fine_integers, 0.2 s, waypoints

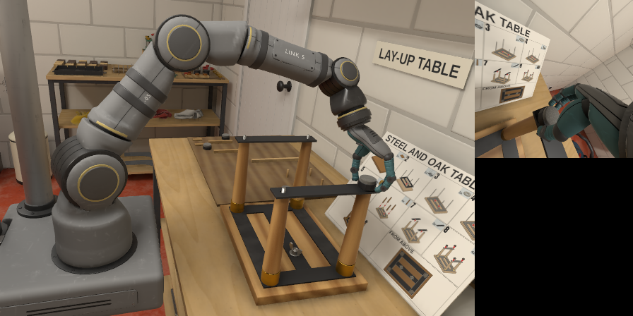R 585 -51 259, 0 1 -100, 48 -88 -1, 40, tips 13 12 104, 20 65 105, 5 66 105. Base. Camera 124 -592 571, 29 87 -40, 96 -28 9
58502,-5146,25929,-30388,-7735,42,4021,1321,1242,10447,2025,6475,10500,489,6570,10529,0,0,0

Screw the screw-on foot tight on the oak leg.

58347,-5032,25906,-26598,-16640,71,4110,1347,1189,10446,2024,6478,10499,486,6553,10524,1,1,1
